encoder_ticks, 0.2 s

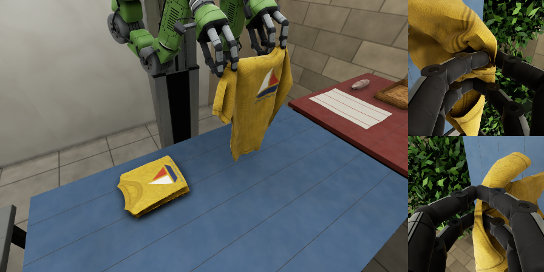R joints -22 -29 77 104 111 142 -37, 479 -100 429, 68 3 -73, -73 12 -68, 0, tips 18 -4 147, 18 5 148, -18 8 148, -18 -8 149. L joints -30 -23 73 107 41 -152 -104, 465 76 444, 71 0 -71, 71 0 71, 0, tips 19 22 145, 18 6 142, -18 -7 148, -18 2 147. Torso joints 804. Base. Camera 846 -389 612, -63 40 -67, 51 86 2
1801,1722,2923,3229,3307,3664,1626,0,18,-4,147,18,5,148,-18,8,148,-18,-8,149,1705,1791,2875,3264,2514,318,866,0,19,22,145,18,6,142,-18,-7,148,-18,2,147,804,0,0,2048

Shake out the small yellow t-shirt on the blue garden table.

1793,1701,2954,3229,3288,3661,1584,0,18,26,126,18,-39,113,-18,-39,113,-18,38,114,1703,1791,2864,3272,2507,325,861,0,18,-3,134,18,36,117,-18,38,114,-18,-38,114,804,0,0,2048
